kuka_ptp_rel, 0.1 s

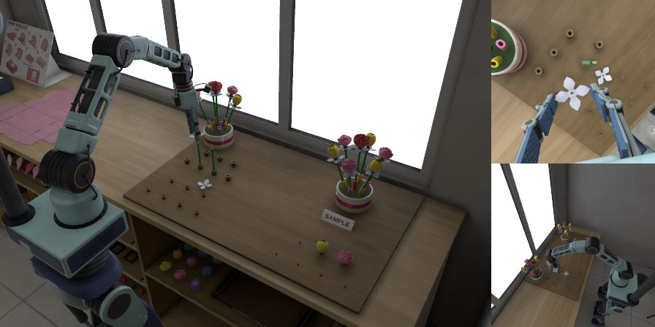R joints -11 46 -3 79 -7 57 47, 611 62 188, 0 -13 -99, -56 -82 11, 62. Torso joints 432. Base. Camera -507 -971 1152, 65 47 -60, 56 -83 -3

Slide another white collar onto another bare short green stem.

PTP_REL {A1 -0.01, A2 0.21, A3 -0.01, A4 0.01, A5 0.00, A6 -0.21, A7 0.03}
GRIP(59.0)
